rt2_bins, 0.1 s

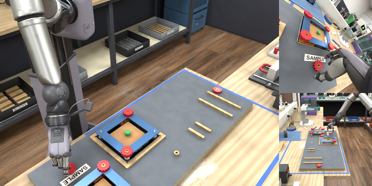R 338 -554 49, 0 0 -100, 44 -90 0, 37, tips 13 5 104, 13 73 106, 5 36 62, -9 34 55. Camera 690 -921 660, -28 74 -61, 94 35 0

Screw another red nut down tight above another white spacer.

0 129 127 124 128 128 128 142 128 130 128 128 128 128 128 128 128 128 128 128
